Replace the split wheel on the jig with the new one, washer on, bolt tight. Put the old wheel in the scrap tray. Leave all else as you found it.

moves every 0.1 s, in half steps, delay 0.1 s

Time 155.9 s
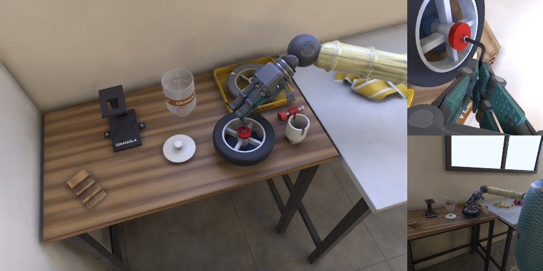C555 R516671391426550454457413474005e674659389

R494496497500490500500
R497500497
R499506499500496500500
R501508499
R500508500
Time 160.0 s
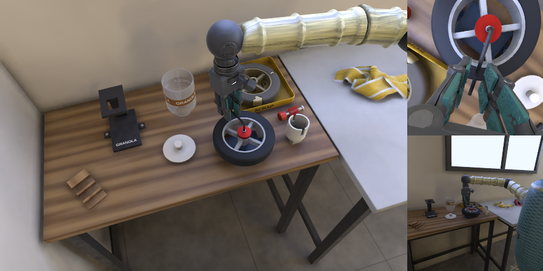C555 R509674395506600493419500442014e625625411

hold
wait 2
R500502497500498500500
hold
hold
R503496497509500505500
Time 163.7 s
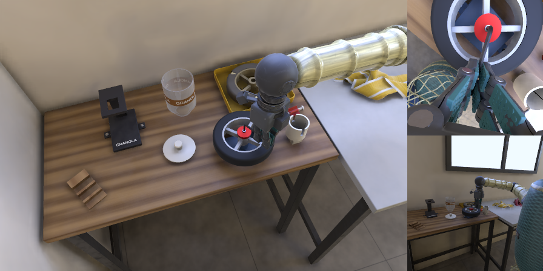C555 R530672367500600501577499563004e641633408

R463502484497570500500
R463502490497566500500
R464502494499562501500e463486507
R467502497499554501500
R473502499499546501500
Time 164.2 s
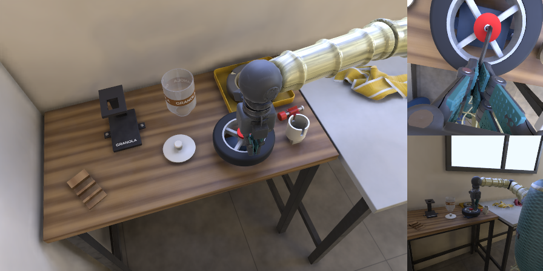C555 R522672364501600500599499515005e631627410

R473502502499542501500
R475502504499542501500
R476502505499538501500
R479502505499532501500
hold
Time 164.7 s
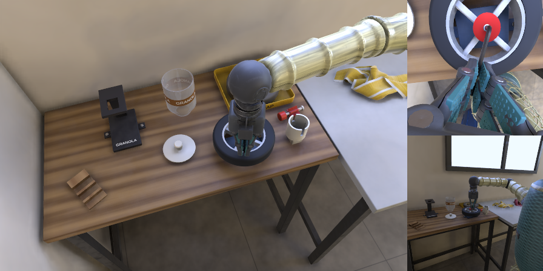C555 R517672363501600500599499485005e626625411

hold
hold
R496502502501504501500
R500502503501498501500
R504502501500494500500
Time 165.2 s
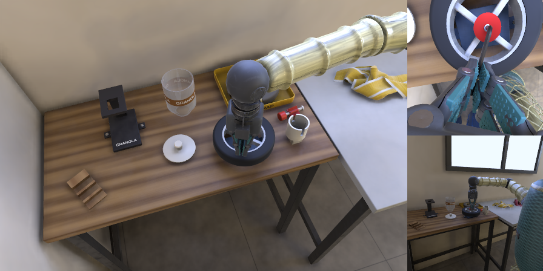C555 R516672363500600500598500483004e626624411

R507502501500492500500
R508504500503490500500
R507504498506490500500
R506506497510494498500
R503506497511498497500
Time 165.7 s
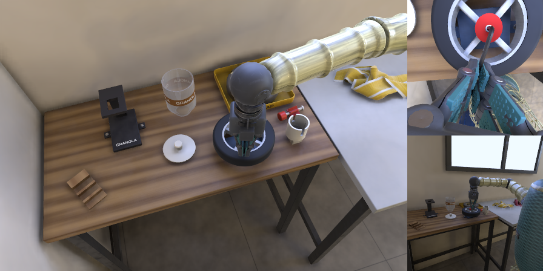C555 R518673363500600502600501492003e627625411

R501504499507500498500
R500502500503502500514
hold
hold
hold
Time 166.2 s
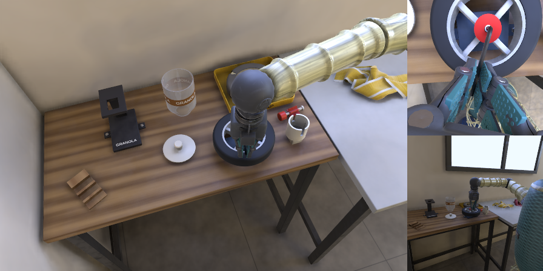C555 R518674363500600508600500493018e626624411

R500498497500500497500
R500498500500500492500
R499498501499500480500
R496498504499502463500
R496498507498504446500e395458506
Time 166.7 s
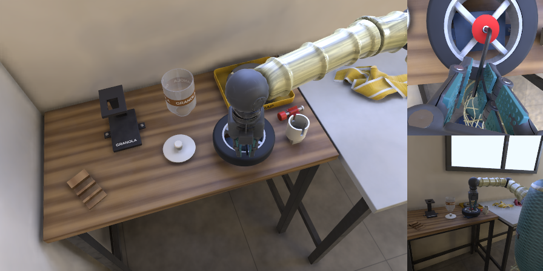C555 R518674363508599507599493493020e621622412

R495498509498506438500e384448501
R493498510498506432500e371426488
R492496512496506431500e369408476
R492496512497506434500e372406464
R493498510497504442500e383406455
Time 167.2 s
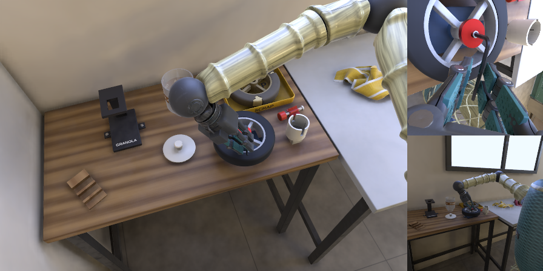C555 R517673366561579503579439489020e591605410

R496500507497504453500e395408448
R497500506499502469500e424430456
R497498503499500483500e450458469
R500498500501500493500
R500500500
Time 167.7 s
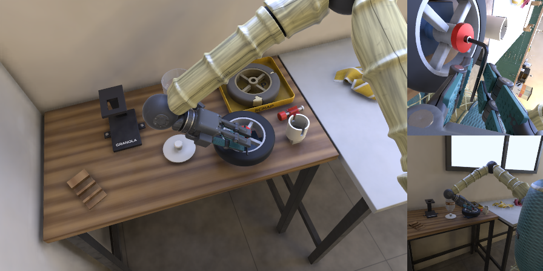C555 R516673369586550498550414489020e566585399

hold
hold
R503494500497496500493e501490496
R504490501494494500500e501486493
R503492500497494500500
